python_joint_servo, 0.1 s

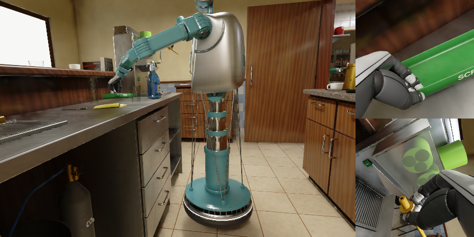R joints 118 52 -85 129 62 -111 67, 443 -273 1288, 17 -41 -90, 96 -12 24, 4, tips 15 36 124, 21 55 126, 4 56 125. L joints 67 36 -76 77 43 -54 71, 620 212 951, 4 -25 -97, -96 -28 3, 0, tips 14 -40 124, 20 -51 124, 3 -53 125. Torso joints 400. Base. Camera -297 1326 1026, 39 -90 -18, -92 -39 -4
right.servo_j([2.064, 0.901, -1.487, 2.247, 1.074, -1.929, 1.164])
right.gripper.move(0.004)
right.move_thumb(0.015, 0.036, 0.124)
right.move_index(0.021, 0.055, 0.126)
right.move_middle(0.004, 0.056, 0.125)
left.servo_j([1.164, 0.634, -1.333, 1.336, 0.752, -0.937, 1.237])
left.gripper.move(0.000)
left.move_thumb(0.014, -0.040, 0.124)
left.move_index(0.020, -0.051, 0.124)
left.move_middle(0.003, -0.053, 0.125)
torso.move(0.400)
base.move(0.000, 0.000, 0.000)

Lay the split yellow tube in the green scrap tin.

right.gripper.move(0.000)
right.move_thumb(0.016, 0.040, 0.124)
right.move_index(0.021, 0.052, 0.124)
right.move_middle(0.004, 0.055, 0.125)
left.servo_j([1.161, 0.633, -1.333, 1.334, 0.746, -0.936, 1.242])
left.move_thumb(0.017, -0.062, 0.115)
left.move_index(0.020, -0.041, 0.119)
left.move_middle(0.005, -0.043, 0.119)
